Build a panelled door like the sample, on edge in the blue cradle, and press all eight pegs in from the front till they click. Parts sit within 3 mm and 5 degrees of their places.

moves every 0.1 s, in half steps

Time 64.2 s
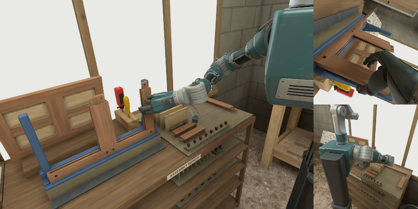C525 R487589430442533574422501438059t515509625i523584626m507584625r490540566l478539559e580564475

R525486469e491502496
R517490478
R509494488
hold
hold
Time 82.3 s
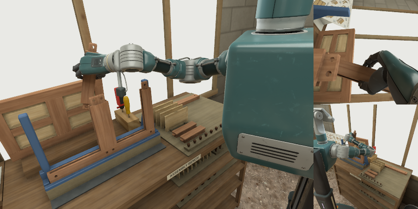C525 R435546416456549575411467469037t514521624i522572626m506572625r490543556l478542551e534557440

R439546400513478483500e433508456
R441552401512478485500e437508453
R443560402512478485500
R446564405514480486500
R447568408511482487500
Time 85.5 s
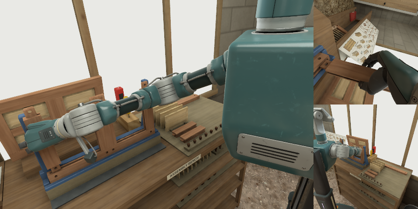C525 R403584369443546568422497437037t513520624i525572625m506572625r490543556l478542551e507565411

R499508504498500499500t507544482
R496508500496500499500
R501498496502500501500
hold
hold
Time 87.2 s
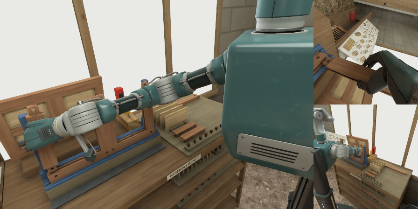C525 R404583370443546569422498437037t518520624i524572625m506571625r490543556l478542551e506565411

R510498502507498492500
R506502500
R503504499503500499500
R498506499
R496504500
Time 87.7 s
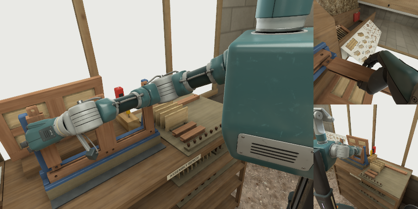C525 R404583370444545570423503436037t517520624i524572625m506571625r490543556l478542551e506564411

R497506501499500497500
R499506502497500497500
Rt502545482
hold
R501498498
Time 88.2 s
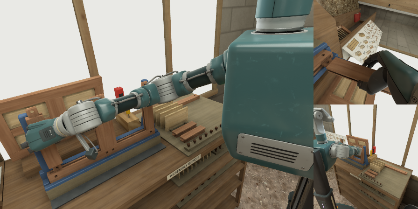C525 R404585371445547569423503436037t516520624i524572625m506571625r490543556l478542551e506564411

hold
hold
R498498495497500501500
R495498492
R493498491497502501500
R493498491497502501500
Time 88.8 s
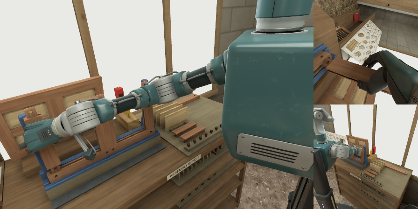C525 R402585370445548568423502437037t516520624i524572625m506571625r490543556l478542551e506564410

R492500493
R496502494
R498504495t502545482m500478491
R501508498498500499500
R502510501
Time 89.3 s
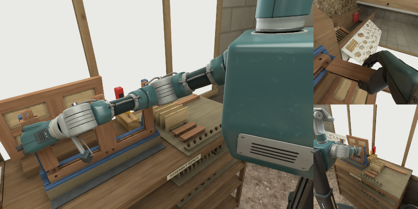C525 R401586369445549568422501437037t515520624i524571625m508572625r490543556l478542551e505565409

R504510501
hold
R501498498
hold
hold
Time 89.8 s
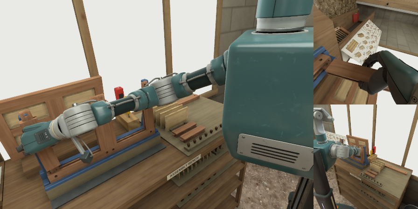C525 R401586369445549568422500437036t513520624i524571625m508572625r490543556l478542551e505565409

Rt506544482
hold
hold
R503494499
R503490499
R501490498t507545482i496474491
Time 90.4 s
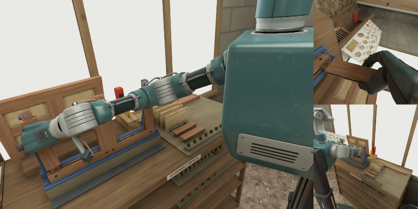C525 R401585370445549568422501437037t514520624i524571625m508572625r490543556l478542551e505565409

hold
hold
hold
hold
R505498498501500503500
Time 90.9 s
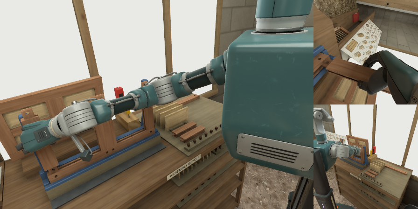C525 R401585370445549568422501437037t516520624i523572625m508572625r490543556l478542551e505564409

R510498495500502506500
R513498494499502508500
R505498493
R498500495
R496506494
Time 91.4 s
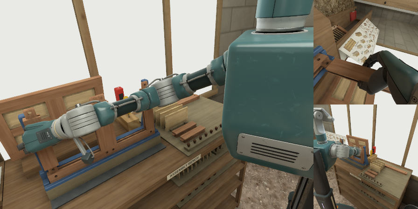C525 R402585369444547568422497438037t516520624i523572625m508572625r490543556l478542551e506566409

R500510496
R503510499
R504510501498500499500
hold
hold
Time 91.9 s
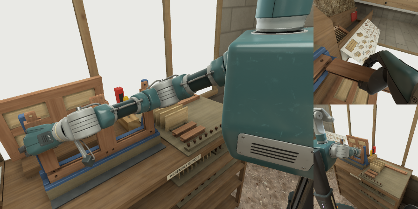C525 R402587369444548568422497438037t516520624i523572625m508572625r490543556l478542551e506567409

hold
R503500499
R501502498
R500506500498500499500
R500510500496500499500
R499512502496500499500
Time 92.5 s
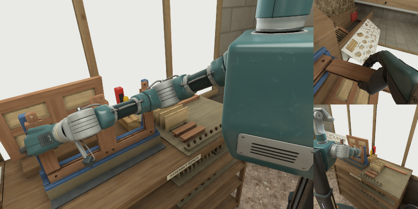C525 R402589370445549568422497438037t516520624i523572625m508572625r490543556l478542551e507568409

R497512501496500499500
R498508499
R501506498498500499500t503535488i498480494m498482493
Rt501512498i499493499m499494498
Rt500499500i500501500m500501500
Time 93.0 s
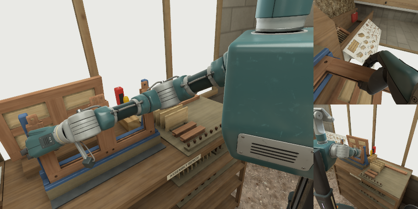C525 R401591370445550567422497438038t515519624i523572625m508572625r490543556l478542551e507569409

Ri500501500
Rt500499500i500502500m501502500
Rt500499500i500502500m500502500
Rt500495500i500505500m500505500r500499501l500499501
Rt500490500i500510500m499510500r500500503
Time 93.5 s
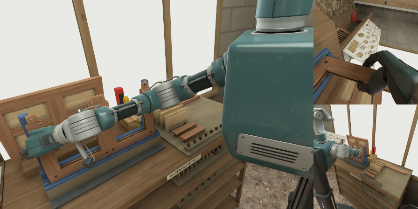C525 R401591370445551566422496438048t515514624i523577626m508577626r490543557l478541551e507569409

R501498498t500493500m499508500r500498506l501498505
Ri500505500r500499503l501499504
Rm499501500r500497504l501498504
Rt500501500r500498504l500499504
Rl500500504
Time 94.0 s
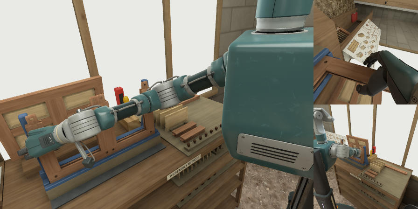C525 R401591370445551566422496438060t515509624i523584626m507584626r490539564l479538558e507569409

Ri501500500
Rr500501501
Rr500501501
hold
R507494492
R512490485
R520482475
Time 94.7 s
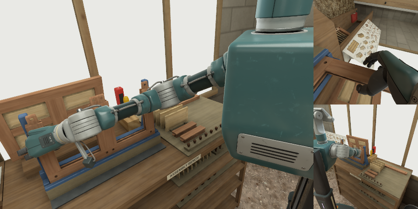C525 R402590369445551566422496438059t515510624i524584626m507584626r490540566l479539560e507569409

R524478470
R523480472
R516486480
R509494488
hold
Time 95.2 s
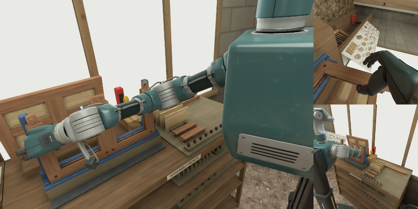C525 R407586364445551566422496438059t515510624i524584626m507584626r490540566l479539560e507569408

hold
hold
R512482502t500506500i500495500m500494500
R522462508497504501500t500512500i500490500m500488500e503484520
R540434519496508500500t500512500i500488500m500487500
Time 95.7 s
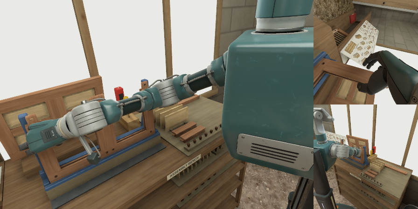C525 R410581365446551567421495439044t515517624i524577626m507576626r490540566l479539560e507567409

R553414529491510501500t500511500i500488500m500487500
R564402541489514502500t500509500i500488500m500494500
R571402550487518501500t500508500i500493500m500494500
R574406558484522503500t500503500i500495500
R576414565482524504500m500499500e524476543
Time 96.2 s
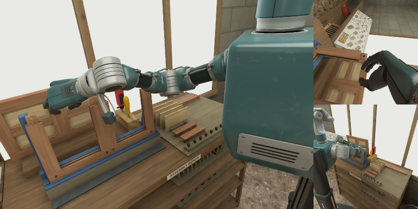C525 R428557378454559567413486453020t515529624i524564626m506564626r490540566l479539560e511561420

R577424574480528503500t500504499i499496499m500497499l500500499e528476545
R580432583478532502500t500502500i500500499m500499500l501500500e534482545
R582444588473534503500m500499500e541492543
R583456593473536505500i500502500e550498544
R583470597473536505500
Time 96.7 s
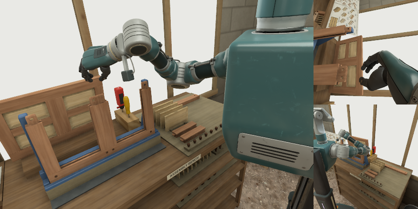C525 R450543401470572563405475483018t515530624i524563625m506563626r490540566l479539559e521558432

R583482599471538504500
R583494599469538503500
R584506600469540503500
R584520600471540504500
R581532597473538505500e616514537
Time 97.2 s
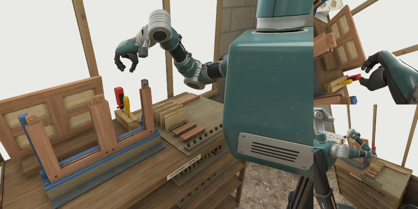C525 R472545427486587548407472523018t515530624i524563625m506563626r490540566l479539559e542563441

R580544594473536505500e632504535
R580552590473536505500e638508524
R578564583473534505500e637518504
R575572575475530504500
R573582568478528502500
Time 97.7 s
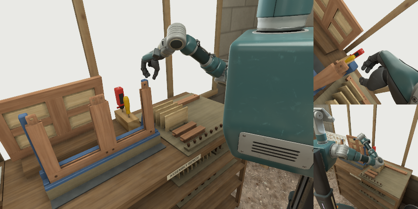C525 R493562449493596528420478556018t515530624i524563625m506563626r490540566l479539559e577566445

R571588563480528503500e624516470
R567596555480524503500e606536452
R565602550482522502500e590546442
R563608543485520501500e580550434
R561612536487518501500e570550428
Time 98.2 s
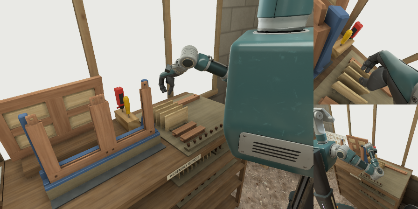C525 R511588463495599513434487574018t515530624i524563625m506563626r490540566l479539559e604575433

R559612526489516502500e560546426
R552604520491514501500
R538578512496510500500
R523552507498506499500
R510526502
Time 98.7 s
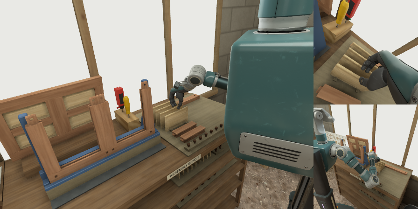C525 R521610467495600507441491580018t515530624i524563625m506563626r490540566l479539559e614583418

hold
R499498497500500500500
hold
hold
R501504498
R499510497
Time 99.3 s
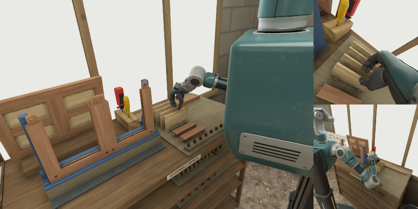C525 R521611467495600507441491580018t515530624i524563625m506563626r490540566l479539559e614584418

R499518497
R499522497
R499528497499500502500
R499528497
R501520498
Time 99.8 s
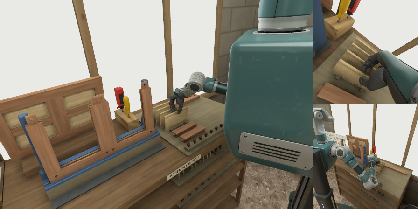C525 R521617467494600507441491580018t515530624i524563625m506563626r490540566l479539559e614586415

R501512498
R501506498
hold
hold
Rt500505500i500496500m500494500
hold
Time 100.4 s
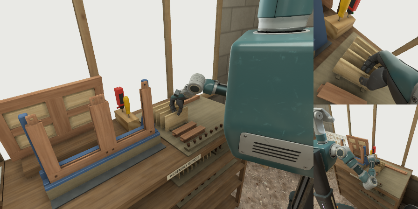C525 R521618467494600507441491580016t515531624i524563625m507562626r490540566l479539559e614587414

Rt500505500i500496500m500494500
Rt500505500i500496500m500494500
Rt500505500i500496500m500494500
Rt499500500i500495500m500499499
Ri500495500
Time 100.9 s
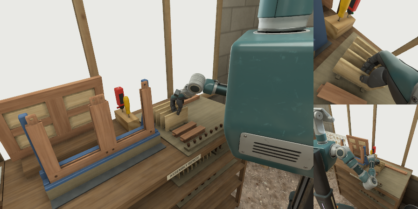C525 R521618467494600507441491580006t515535625i524556626m507556626r490540566l479539559e614587414

Rt500504499i500499500m500497499
Rt501513497i499498499m499493498r500500499l500500499
Rt502520493i498495497m499490496r500500497l500500497
Rt502523491i498491496m499488494
Rr500500497l500500497
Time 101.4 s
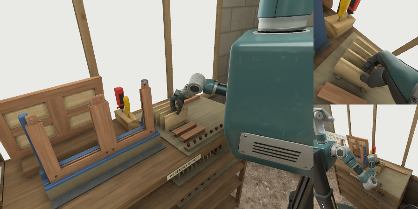C525 R521618467494600507441491580003t515538625i523556625m507555626r490540563l479539557e614587414

R499496497m499487494r500500497l500500498
R499488497l501501498
R499476497r500500497l501501498
R501466498
R501458498m497487493r500501497l500500498
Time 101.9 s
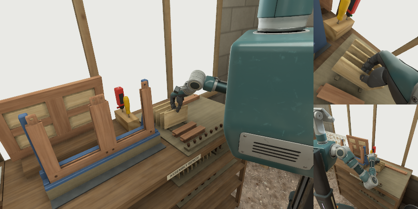C525 R521614467494600507441491580003t516537625i524555625m509555626r491540559l479540554e614586416

R501452498
R499458497l500500498
R500478496r499501498
hold
Rr499501499l500501499
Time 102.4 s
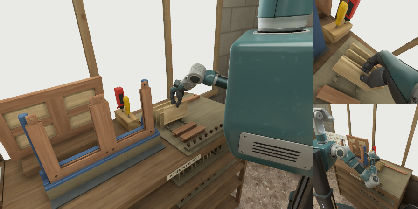C525 R521607467494600507441491580003t516537625i524555625m509554626r490542556l479541551e614583419

R501498498
R499488502
R494472511
R489444524
R483416534
R475392538500498500500i498492497m496486493r500501500e467440571
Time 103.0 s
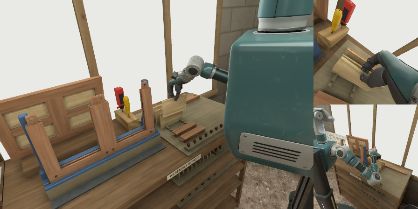C525 R519597472494600507441491580002t516537625i524555625m509554626r490542556l478541551e610579426

R470378534
R466374523498498499500
R460372511497498501500t502521492m500489494
R458382497499498502500e464404557
R461398483e475408544
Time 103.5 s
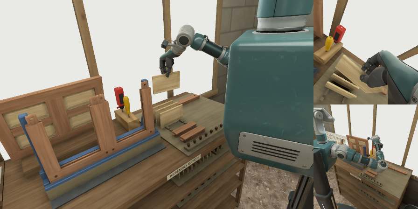C525 R509565478494600505440492579002t516537625i523556625m504553626r490543556l478541551e600557444

R465412474e458446531
R459416461e424488525
R448414446499498502500t500521492i498491496m501490494
R441416429e394488520
R437422410e406456518
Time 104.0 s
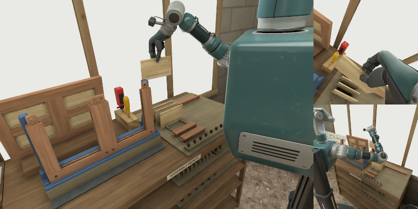C525 R497544467493600505439492579002t516537625i523556625m506553625r490543556l478541551e579549451

R438434398e420436515
R438446391e424432510
R438462387499498502500e425432502
R434476386e425430495
R431490387t499521492i499491497
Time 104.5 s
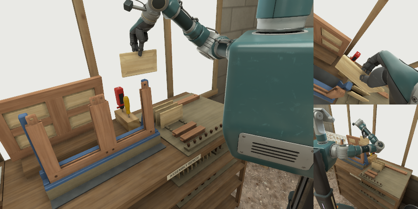C525 R479532439493600505439492579002t516537625i523556625m506553625r490543556l478541551e556531453

R430504395
R437512412498498499500
R454514440e491408490
R474510467e519410501
R496502488e516456502
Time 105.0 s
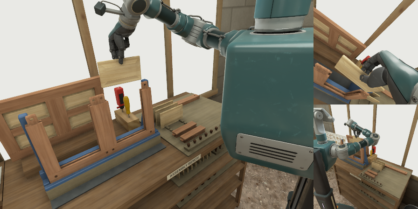C525 R465534420494600505438492578002t516537625i524556625m506553625r490543556l478541551e543517448

hold
Rt498521492m499489494
hold
hold
hold
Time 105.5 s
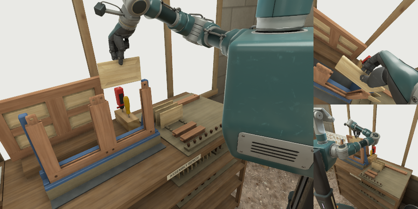C525 R464535420493600504438492578002t515537625i524556625m505553625r490543556l478541551e543517448

R502496494
hold
hold
hold
R501500496500498500500
R501504496496490500500e522500508
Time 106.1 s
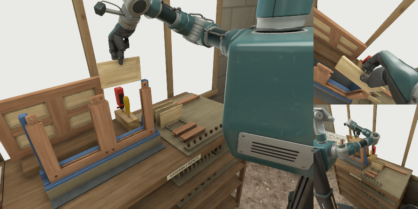C525 R465534419493600504438492578002t515537625i524556625m505553625r490543556l478541551e543517448

R503508497493484502500e534496511
R505510498493488502500t497521492e531498509
R504510495
R500510496
R501508496
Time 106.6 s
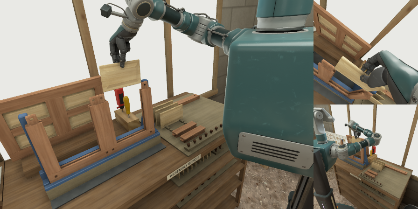C525 R465537419492600499432495573002t515537625i523555625m505553625r490543556l478541551e547517450

R504504500
R504502500503500499500
R501504496503500497500
R496506492504500495500
R495508492504500495500
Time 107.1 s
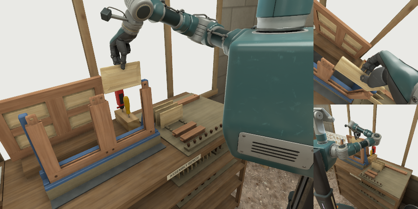C525 R465539419494600501432495573002t514537625i523555625m505553625r490543556l478541551e547517450

R496508494504500495500
R500510496
R500510496
R501510496
R501510496
